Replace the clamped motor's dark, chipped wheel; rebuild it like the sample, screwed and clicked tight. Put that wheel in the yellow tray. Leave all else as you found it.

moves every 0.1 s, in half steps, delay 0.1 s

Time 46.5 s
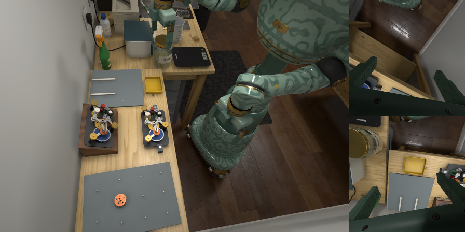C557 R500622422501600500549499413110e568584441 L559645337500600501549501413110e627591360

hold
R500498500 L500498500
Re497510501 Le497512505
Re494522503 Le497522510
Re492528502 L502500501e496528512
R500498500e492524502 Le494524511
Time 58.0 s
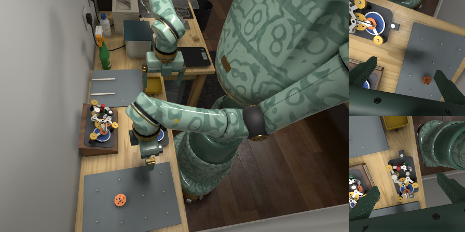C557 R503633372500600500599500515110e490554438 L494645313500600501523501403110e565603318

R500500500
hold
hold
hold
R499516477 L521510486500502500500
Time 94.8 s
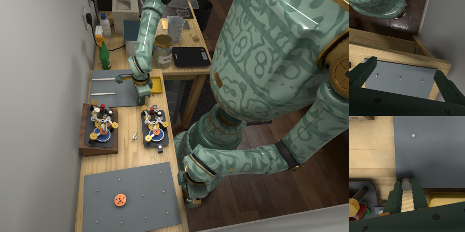C557 R482681388500600500464500593019e498589448 L529663291500600500514500401110e598625306

hold
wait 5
R500500500500500500510
hold
hold
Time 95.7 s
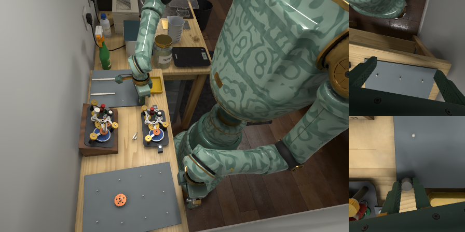C557 R482681388500600500464500593029e498589448 L529663291500600500514500401110e598625306

hold
R502492500
R502468498
R504442493500500500496
R515420479
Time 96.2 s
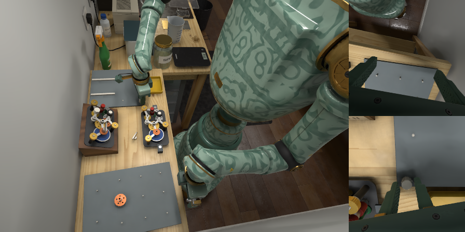C557 R483678388500600500464500593029e497587449 L529663291500600500514500401110e598625306

R526414463
R544438438
R555470424
R550500429
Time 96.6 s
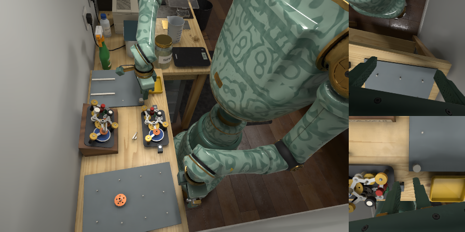C557 R488663380500600500464500593025e493581447 L529663291500600500514500401110e598625306

R536512446500500500500
R520510472
hold
R502500500
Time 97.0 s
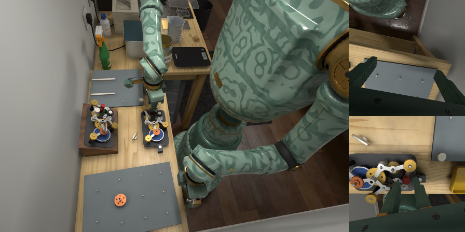C557 R495664369500600500464500593025e493584436 L529663291500600500514500401110e598625306

hold
R500502500
R500508500
R500514500
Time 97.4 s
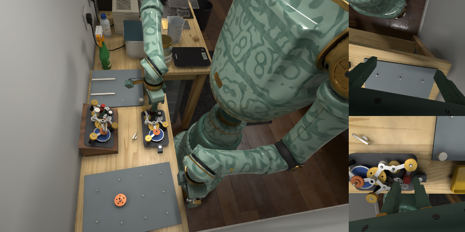C557 R496664369500600500464500593025e493584436 L529663291500600500514500401110e598625306

R500518502
R500518500
R502512500
R500508500
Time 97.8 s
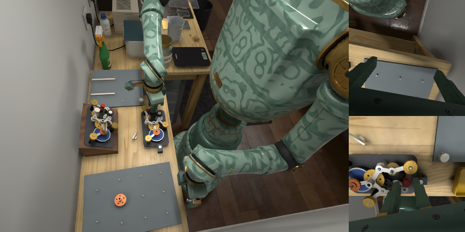C557 R495667369500600500464500593025e494586436 L529663291500600500514500401110e598625306

hold
hold
R502498500500500500482
hold
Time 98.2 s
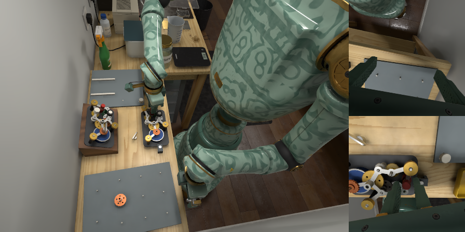C557 R495669369500600500464500593025e495586435 L529663291500600500514500401110e598625306

hold
hold
hold
R500496500
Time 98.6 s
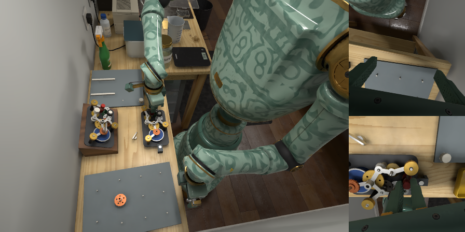C557 R496669369500600500464500593015e495586435 L529663291500600500514500401110e598625306

R500490500
R500484500
R500476500
R502466500
R502472502
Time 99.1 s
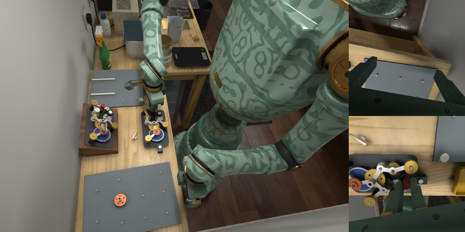C557 R496665369500600500464500593015e494585436 L529663291500600500514500401110e598625306

R500478502
hold
R500498500
hold
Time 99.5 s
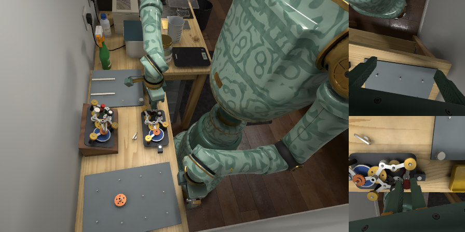C557 R496662369500600500464500593015e493583437 L529663291500600500514500401110e598625306

R500500500
R499504512
R499512533
R499528553
R498544567
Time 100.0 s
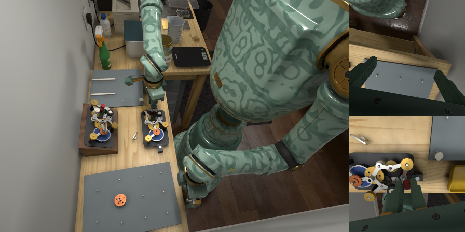C557 R495663371500600500464500593015e493583439 L529663291500600500514500401110e598625306

R497556571
R497562569
R498558559
R499548543
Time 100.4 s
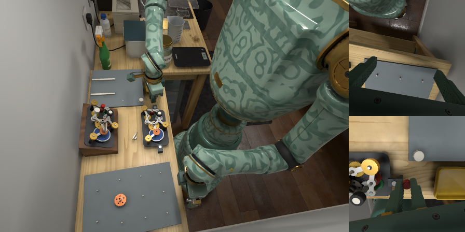C557 R495672384501600500464500593015e497587450 L529663291500600500514500401110e598625306

R499534524
R500524508
R500514500
R500508498
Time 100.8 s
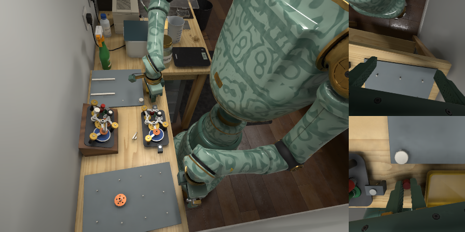C557 R495682392500600500464500593015e500590453 L529663291500600500514500401110e598625306

R500504500
hold
hold
R500500500
hold
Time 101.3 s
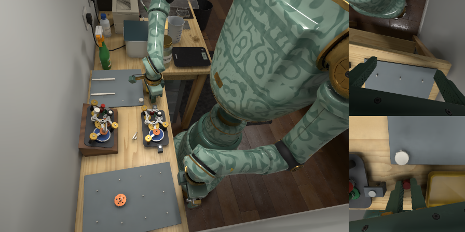C557 R495683392500600500464500593015e501590453 L529663291500600500514500401110e598625306

hold
hold
R500500500500500500510
hold
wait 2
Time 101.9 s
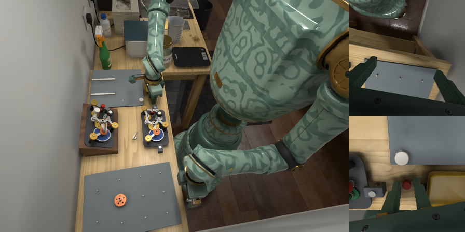C557 R495683392500600500464500593025e501590453 L529663291500600500514500401110e598625306

R500496500
R501480496
R502458490500500502507
R509438475
R515430458
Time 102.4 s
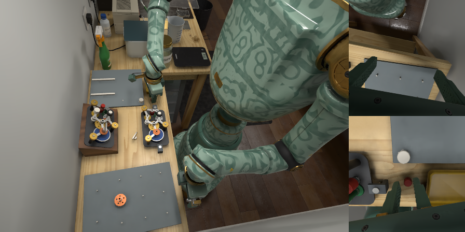C557 R495679391500600500464500593032e500589454 L529663291500600500514500401110e598625306

R519436441
R521448429
R525464420
R526476418
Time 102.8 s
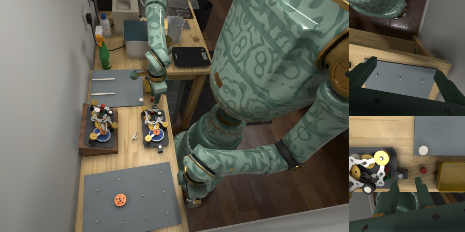C557 R498666379499600500464500593032e495585446 L529663291500600500514500401110e598625306

R523492429
R518502446
R510506472498500500500
hold
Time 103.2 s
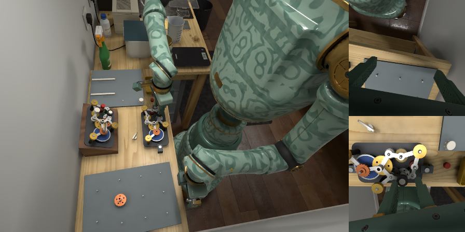C557 R502663366500600501464499593032e494586432 L529663291500600500514500401110e598625306

hold
hold
R502506500
R502514500
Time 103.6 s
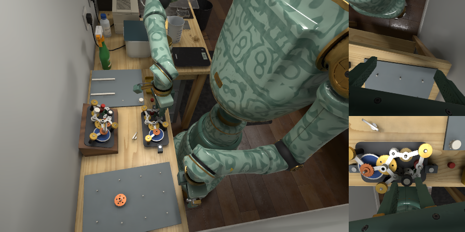C557 R503664363500600500464500593032e494586431 L529663291500600500514500401110e598625306

R500518502
R500516502
R500512500
R500508500
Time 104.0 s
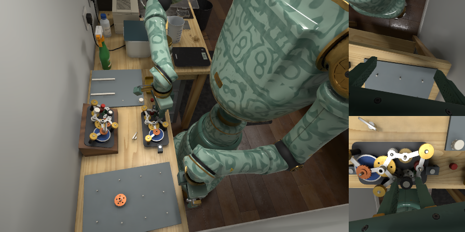C557 R503667364500600500464500593032e495588431 L529663291500600500514500401110e598625306

R500504500
R502502500
hold
hold
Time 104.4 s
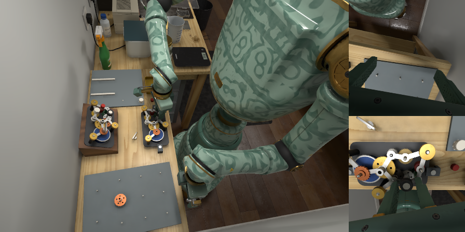C557 R503669364500600500464500593032e496589431 L529663291500600500514500401110e598625306

R500498500500500498480
hold
hold
R500500500
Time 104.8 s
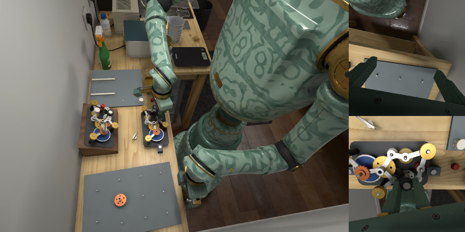C557 R503668363501600500464500593023e496589431 L529663291500600500514500401110e598625306

hold
R500494500
R500488500
R500480500
R500472502
R500470502
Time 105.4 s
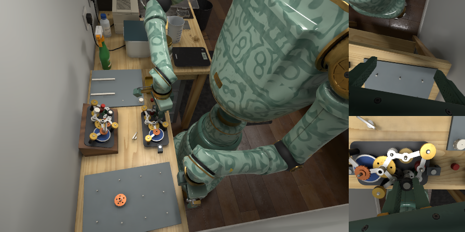C557 R503667363501600500464500593023e495588431 L529663291500600500514500401110e598625306

R500474500
R500484500
hold
hold
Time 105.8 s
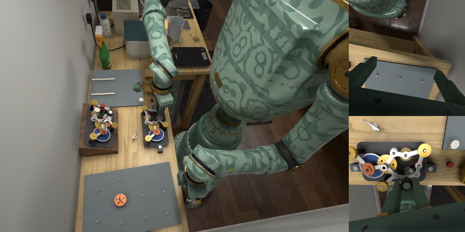C557 R503662363500600500464500593023e494585432 L529663291500600500514500401110e598625306

hold
R501504525
R503512554500500502500
R504528579
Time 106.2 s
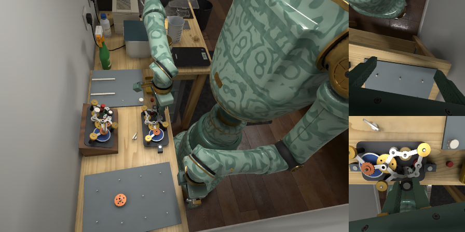C557 R503662365500600500464500593023e494585433 L529663291500600500514500401110e598625306

R505544589
R505556589
R505562583
R503560564
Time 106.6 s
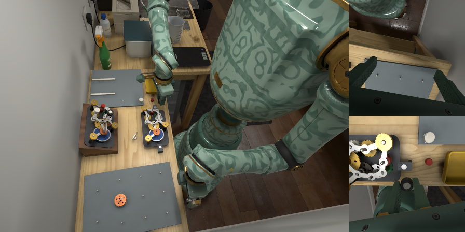C557 R504671382500600500464500593023e497588449 L529663291500600500514500401110e598625306

R501552541
R501536516
R501522504
R500512500
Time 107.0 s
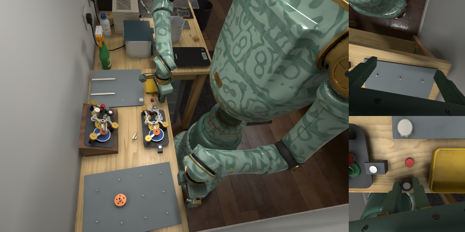C557 R505682392500600500464500593023e502591455 L529663291500600500514500401110e598625306

R500506500
R502504500
hold
hold
R500500500
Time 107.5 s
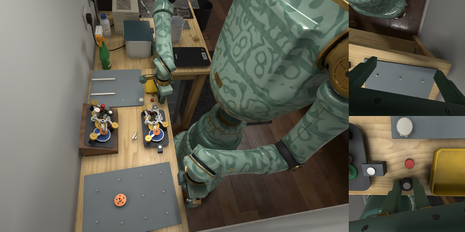C557 R505683392500600500464500593023e502592455 L529663291500600500514500401110e598625306

hold
hold
hold
R500500500500500500510
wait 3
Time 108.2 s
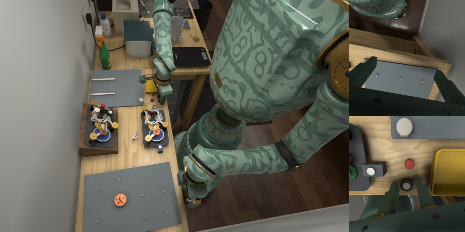C557 R505683392500600500464500593033e502592455 L529663291500600500514500401110e598625306

R500488498500514500500
R501464494500546500500
R500440482500574500503
R499424459500586498500
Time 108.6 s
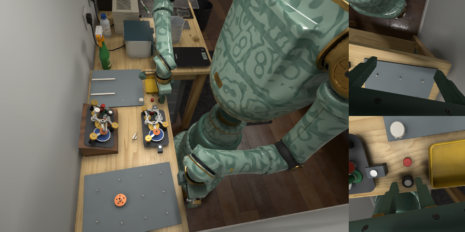C557 R505678391500600500484500599033e502591455 L529663291500600500514500401110e598625306

R494424433498586498500
R493440410498586500500
R493460398500586500500
R494476392500588498500
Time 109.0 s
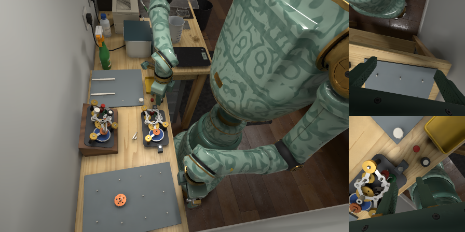C557 R504665376500600500545500589036e498589448 L529663291500600500514500401110e598625306

R493488390498588498500
R493498388498588500500
R494504396498586500500
R496506415498586500500
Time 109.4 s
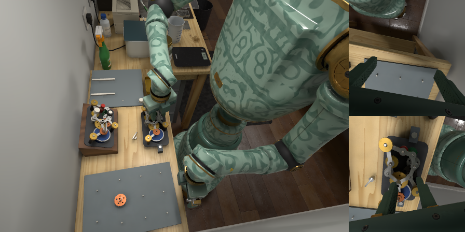C557 R502663353500600500589500545036e498591426 L529663291500600500514500401110e598625306

R496508442498574500500
R498506473500542500500
R499502494500514500500
hold
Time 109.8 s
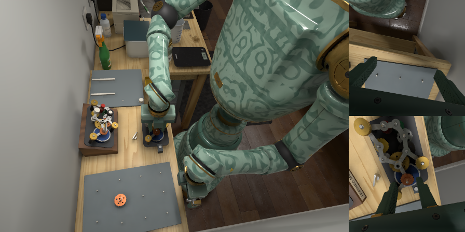C557 R501664343500600501600500505036e501592413 L529663291500600500514500401110e598625306

hold
hold
R502508500
R502518498
R502522498
